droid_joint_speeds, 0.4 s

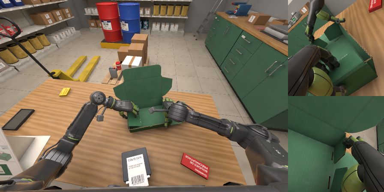R joints 45 41 -67 125 19 -91 75, 432 -133 880, 4 0 -100, 100 -9 4, 96, tips 15 -36 106, 20 130 106, 5 130 108, -12 131 104, -31 125 83. L joints 24 24 -24 102 74 -82 -51, 419 73 876, 1 -22 -98, -7 97 -22, 44, tips 15 -17 125, 21 -75 126, 4 -77 125, -13 -71 121, -27 -73 110. Torso joints 447. Base. Head -1 48. Camera 102 -2 1414, 67 -1 -74, -2 -100 0

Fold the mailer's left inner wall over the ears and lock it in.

[-0.05, -0.06, 0.03, -0.12, -0.02, -0.10, 0.14, 0.00, 0.000, 0.000, 0.000, 0.003, 0.001, 0.001, 0.000, 0.000, 0.000, 0.000, 0.000, 0.000, 0.000, 0.000, 0.000, 0.00, 0.00, 0.00, 0.00, 0.00, 0.00, 0.00, 0.57, 0.000, 0.000, 0.000, 0.000, 0.000, 0.000, 0.000, 0.000, 0.000, 0.000, 0.000, 0.000, 0.000, 0.000, 0.000, 0.000, 0.000, 0.000, 0.000, 0.00, 0.00]
